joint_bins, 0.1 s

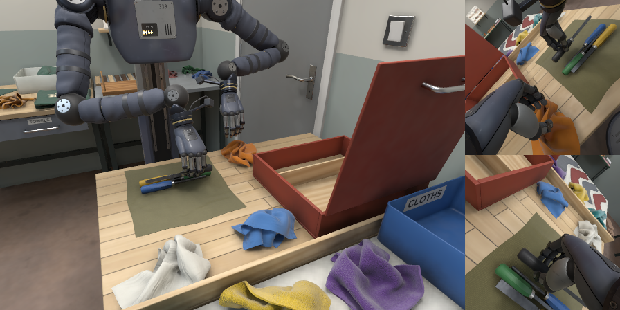R joints 29 15 -65 102 9 -86 57, 431 14 862, -15 -3 -99, 98 16 -15, 17, tips 16 32 124, 21 64 125, 4 63 124, -13 62 121, -27 62 109. L joints -2 62 -55 143 -4 -66 64, 287 183 902, 0 0 -100, -97 25 0, 29, tips 15 -25 124, 21 -69 125, 4 -69 125, -12 -70 122, -27 -72 109. Torso joints 809. Base. Camera 1165 -195 1304, -81 37 -46, 41 91 1

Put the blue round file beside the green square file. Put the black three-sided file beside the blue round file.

127 126 127 125 126 130 129 5 128 128 128 128 128 128 128 128 128 128 128 128 128 128 128 126 131 128 129 126 130 130 78 128 128 128 128 128 128 128 128 128 128 128 128 128 128 128 128 128 128 128
